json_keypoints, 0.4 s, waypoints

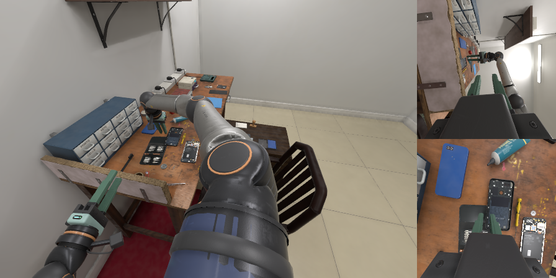R 452 -677 66, 5 -31 -95, -99 -15 -1, 14. L 388 -287 202, 18 -98 0, -1 0 100, 26. Camera 60 -82 591, 18 -74 -65, -97 -24 0
{"right": {"points": [445.3, -640.4, 180.4, 468.6, -674.6, 66.5, 434.7, -679.7, 66.2]}, "left": {"points": [366.8, -169.2, 201.6, 387.8, -287.3, 225.0, 388.1, -287.4, 179.0]}}

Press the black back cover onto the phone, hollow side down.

{"right": {"points": [445.0, -640.7, 176.9, 468.3, -675.0, 63.0, 434.4, -680.1, 62.8]}, "left": {"points": [366.9, -169.2, 201.5, 387.9, -287.3, 224.9, 387.9, -287.5, 178.9]}}
